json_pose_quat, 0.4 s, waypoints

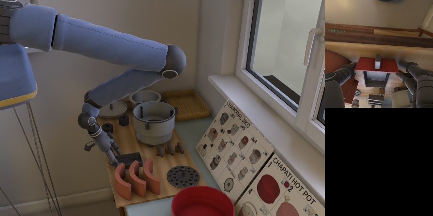R 457 -174 800, 42 -12 -90, 28 96 0, 103, tips 0 -66 177, 15 62 178, -15 57 178. Camera -96 -1410 1847, 47 73 -50, 84 -54 1
{"arm": {"position": [0.457, -0.174, 0.800], "rotation": [0.224, 0.140, 0.964, -0.030], "gripper": 0.103, "thumb": [0.000, -0.066, 0.177], "index": [0.015, 0.062, 0.178], "middle": [-0.015, 0.057, 0.178]}}

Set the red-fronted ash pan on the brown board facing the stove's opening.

{"arm": {"position": [0.457, -0.176, 0.799], "rotation": [0.224, 0.139, 0.964, -0.035], "gripper": 0.097, "index": [0.015, 0.057, 0.179], "middle": [-0.015, 0.049, 0.178]}}
